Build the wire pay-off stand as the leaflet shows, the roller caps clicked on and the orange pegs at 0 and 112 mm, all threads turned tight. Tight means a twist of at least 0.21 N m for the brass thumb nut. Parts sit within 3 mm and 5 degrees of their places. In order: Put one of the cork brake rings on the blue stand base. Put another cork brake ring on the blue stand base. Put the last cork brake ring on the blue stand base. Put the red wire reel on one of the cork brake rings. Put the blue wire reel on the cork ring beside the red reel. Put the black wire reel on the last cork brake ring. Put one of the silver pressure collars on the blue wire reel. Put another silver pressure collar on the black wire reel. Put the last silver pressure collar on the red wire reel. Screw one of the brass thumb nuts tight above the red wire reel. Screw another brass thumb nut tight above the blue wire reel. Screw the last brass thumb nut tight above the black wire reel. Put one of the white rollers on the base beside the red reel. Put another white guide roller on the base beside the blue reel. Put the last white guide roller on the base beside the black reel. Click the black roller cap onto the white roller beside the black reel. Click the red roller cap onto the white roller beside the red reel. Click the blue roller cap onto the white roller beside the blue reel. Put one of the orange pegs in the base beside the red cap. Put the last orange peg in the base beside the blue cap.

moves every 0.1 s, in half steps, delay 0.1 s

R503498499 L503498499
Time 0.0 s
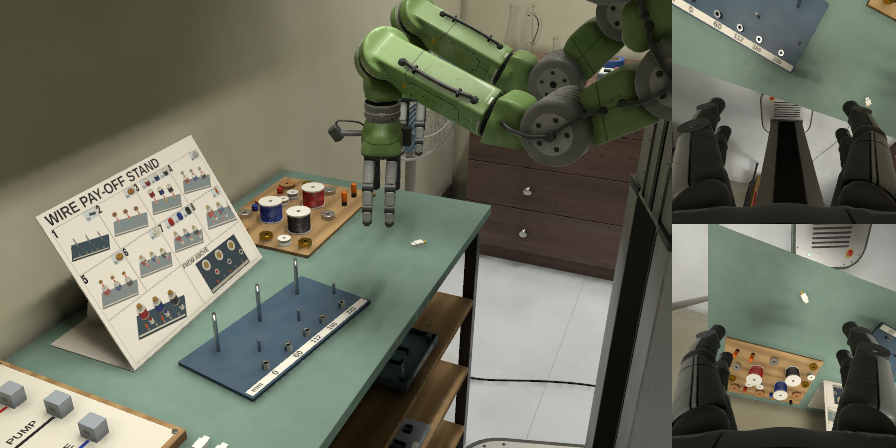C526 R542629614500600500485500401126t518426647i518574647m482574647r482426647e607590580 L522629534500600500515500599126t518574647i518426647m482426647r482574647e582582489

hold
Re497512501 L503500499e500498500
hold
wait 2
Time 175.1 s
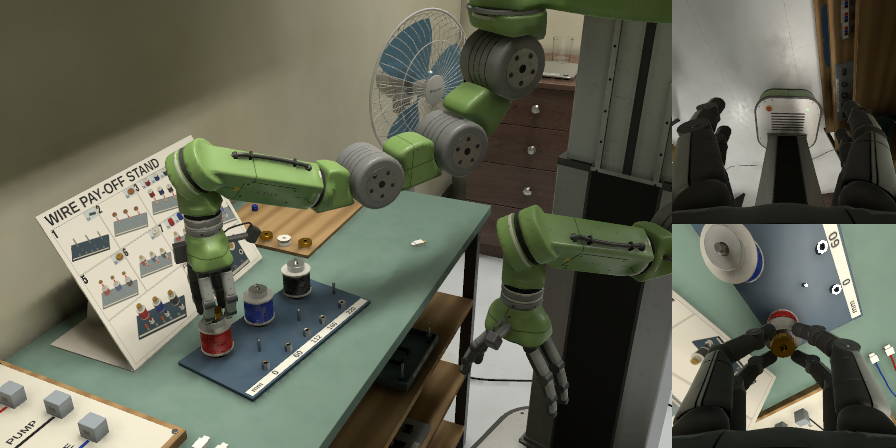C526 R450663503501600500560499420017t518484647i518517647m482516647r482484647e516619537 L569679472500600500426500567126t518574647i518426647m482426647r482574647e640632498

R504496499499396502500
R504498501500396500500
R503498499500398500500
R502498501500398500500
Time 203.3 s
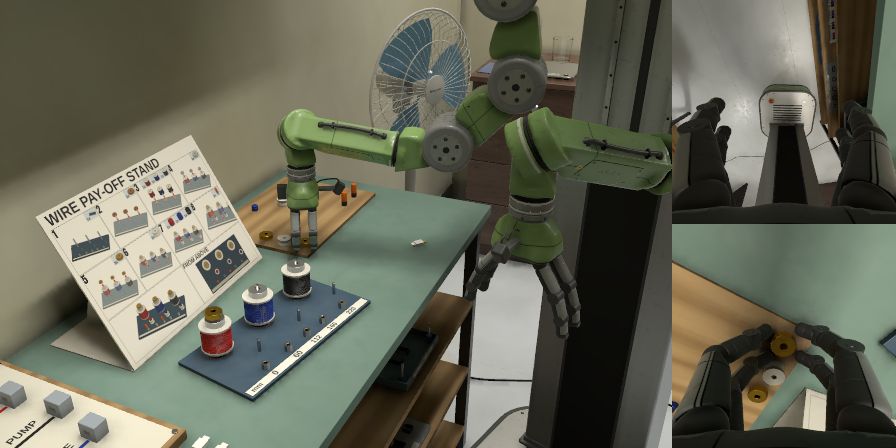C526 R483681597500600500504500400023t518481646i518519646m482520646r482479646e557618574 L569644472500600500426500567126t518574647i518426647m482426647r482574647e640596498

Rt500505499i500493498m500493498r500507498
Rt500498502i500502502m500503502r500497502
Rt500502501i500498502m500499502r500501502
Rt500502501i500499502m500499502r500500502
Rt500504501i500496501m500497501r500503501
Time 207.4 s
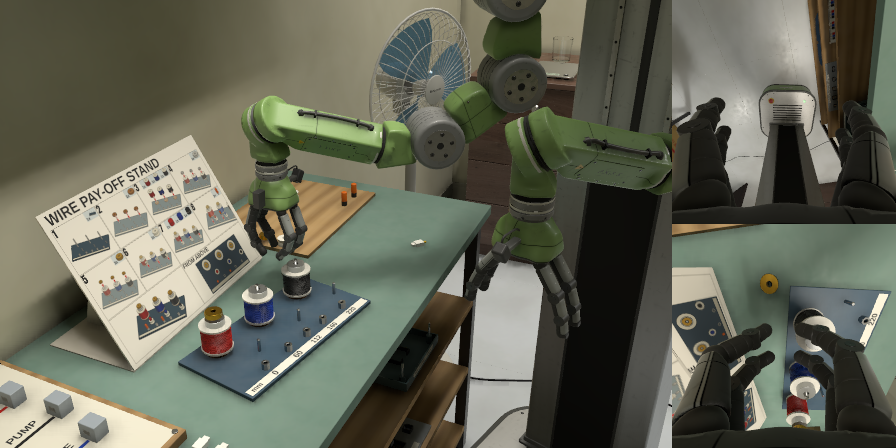C526 R473662557500600499585500448025t519480646i518520647m482520646r482480647e548612564 L569644472500600500426500567126t518574647i518426647m482426647r482574647e640596498

R519534570
R512542546502498501500
R507538523
R504526508
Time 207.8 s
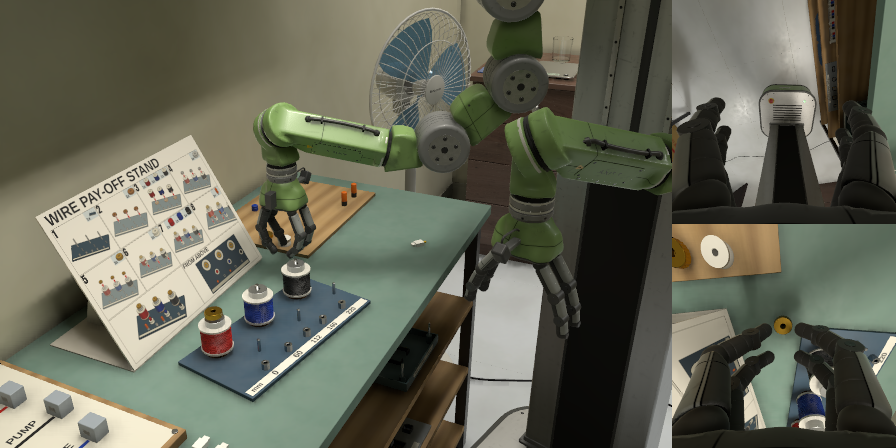C526 R476670570500600500587500450025t519480646i518520647m482520646r482480647e552615568 L569644472500600500426500567126t518574647i518426647m482426647r482574647e640596498

R504514501
hold
R503498499
hold
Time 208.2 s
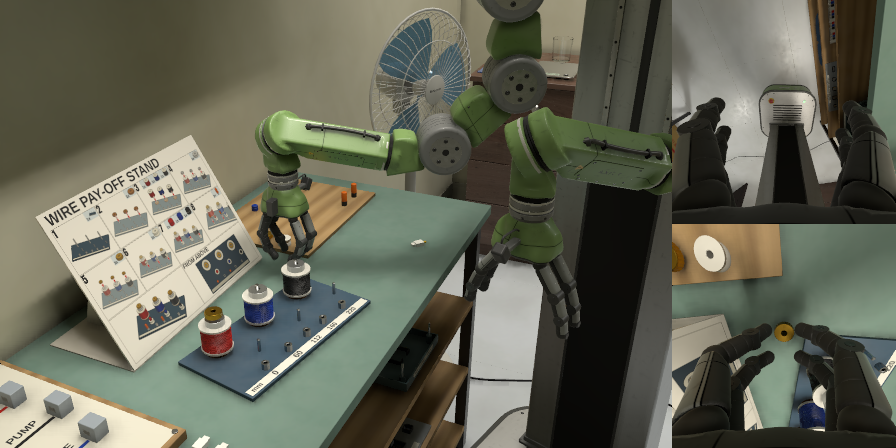C526 R476673570500600500587500450025t519480646i518520647m482520646r482480647e553616568 L569644472500600500426500567126t518574647i518426647m482426647r482574647e640596498

hold
R503502499500510500500
R501508496498520499500
R503518497500516500500
R503526499
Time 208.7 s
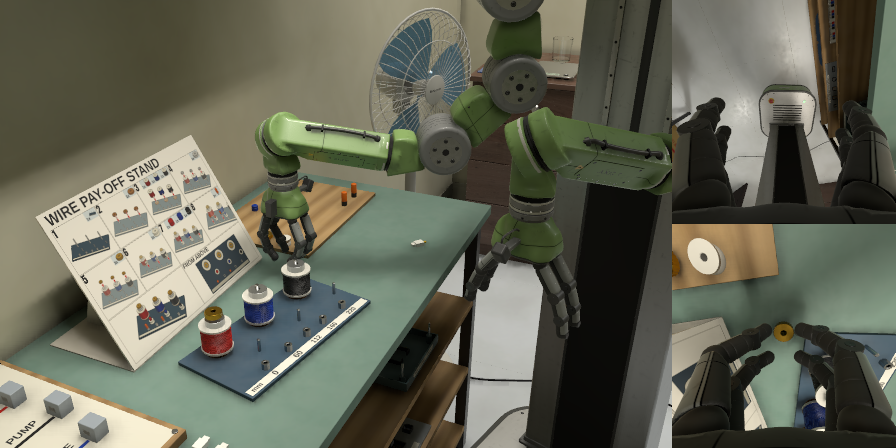C526 R476674570500600500583500444025t519480646i518520647m482520646r482480647e552616568 L569644472500600500426500567126t518574647i518426647m482426647r482574647e640596498

R503530499
R502530501
R504524501
R502516501499500502500
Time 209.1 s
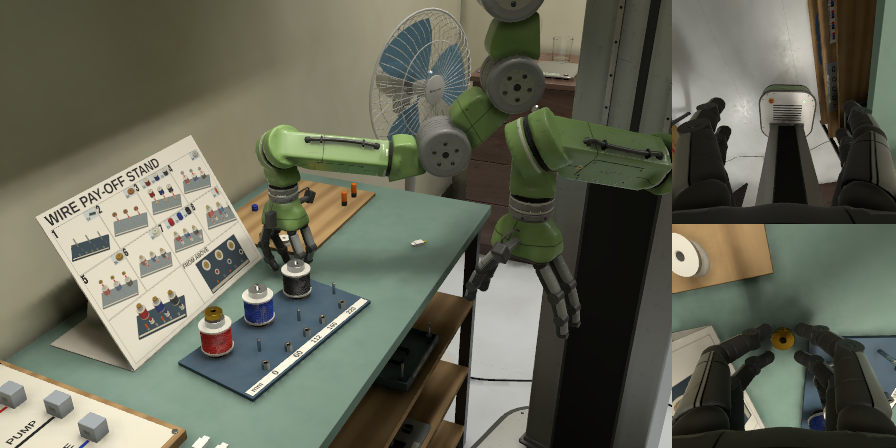C526 R476681570500600500582500442025t519480646i518520647m482520646r482480647e553618568 L569644472500600500426500567126t518574647i518426647m482426647r482574647e640596498

hold
hold
hold
Rt500502500i500497500m500498500r500503500
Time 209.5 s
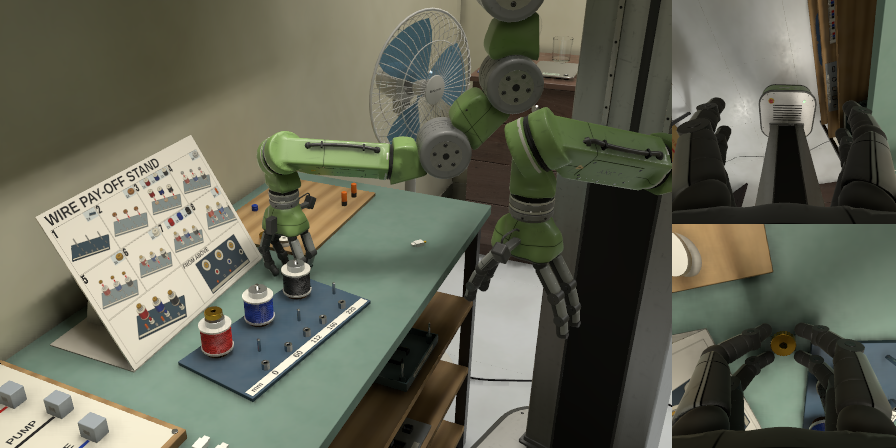C526 R476683570500600500582500442025t519480646i518520647m482520646r482480647e553618568 L569644472500600500426500567126t518574647i518426647m482426647r482574647e640596498

Rt500504500i500495500m500496500r500505500
Rm500496500
Rt500504500i500495500m500496500r500505500
Rt500504500i500495500m500496500r500505500
Rt500504500i500495500m500496500r500505500
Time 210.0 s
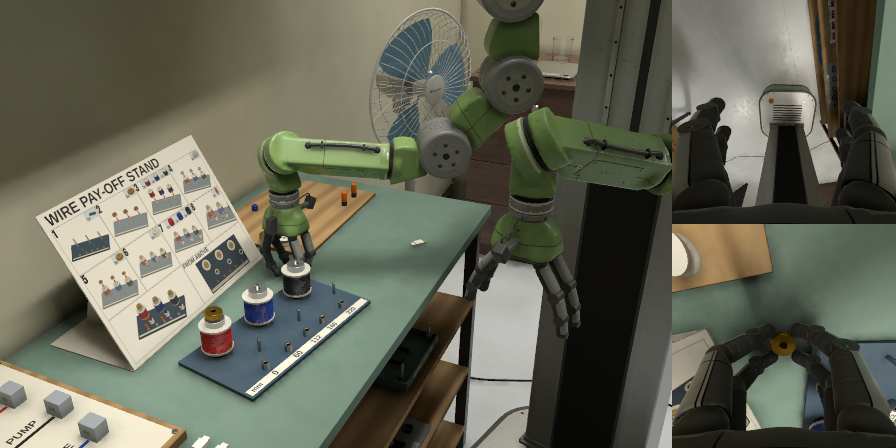C526 R476683570500600500582500442014t519484646i518515647m482515646r482486647e553618568 L569644472500600500426500567126t518574647i518426647m482426647r482574647e640596498

Rt500504500i500495500m500496500r500505500
Rt500504500i500495500m500496500r500505500
Rt500499500i500499500m500496500r500505500
Rm500495500r500501499
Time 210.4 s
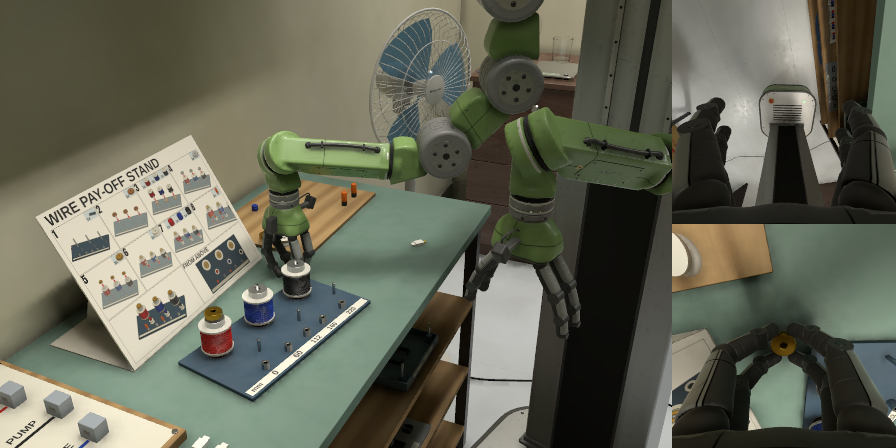C526 R476683570500600500582500442006t519489646i518511647m482511647r482490647e553618568 L569644472500600500426500567126t518574647i518426647m482426647r482574647e640596498

Rm500495500r500500499
Rm500495500
Rt500502499i500495498m500497498r500505498
Rt500506498i500490496m500493496r500511496
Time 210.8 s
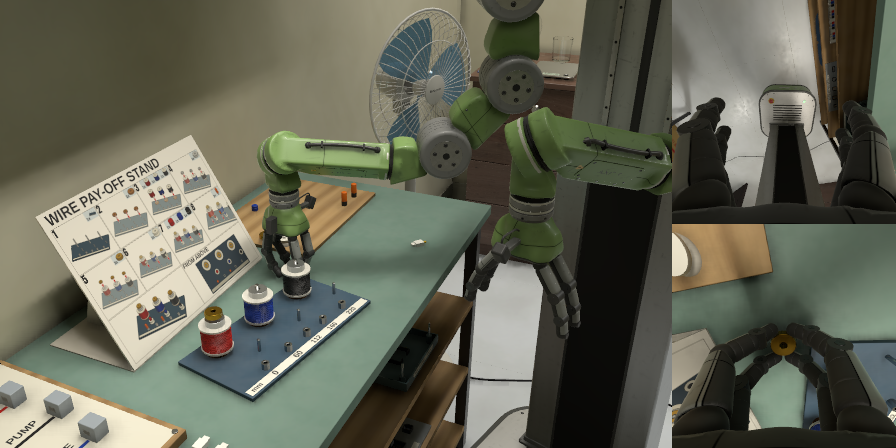C526 R476683570500600500582500442009t519486646i518511647m482508647r482490647e553618568 L569644472500600500426500567126t518574647i518426647m482426647r482574647e640596498

Rt500509497i500486494m500489494r500515494
Rt500507497i500488495m500491495r500512495
R502496501t499504499i500492497m500494497r500509497
R502482501
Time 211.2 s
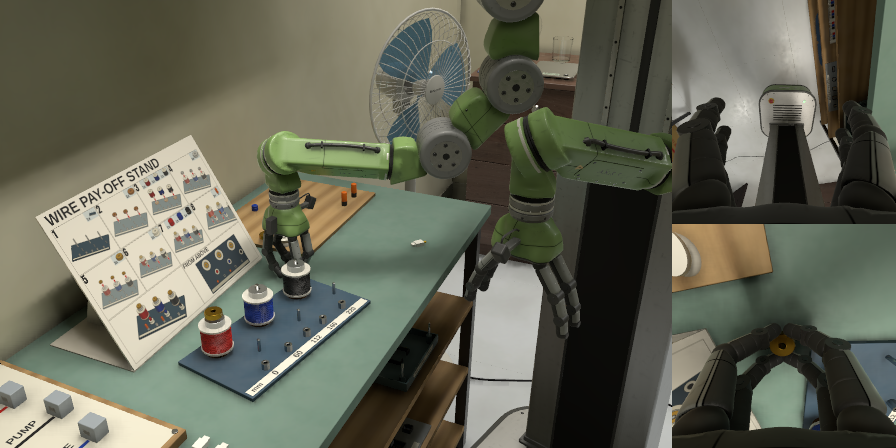C526 R476683570500600500582500442001t519490645i518507646m482505645r482493646e553618568 L569644472500600500426500567126t518574647i518426647m482426647r482574647e640596498

R503462499
R503434497
R503416492500498500500
R494416473500496500500t500504498i500491496m500492496r500510495
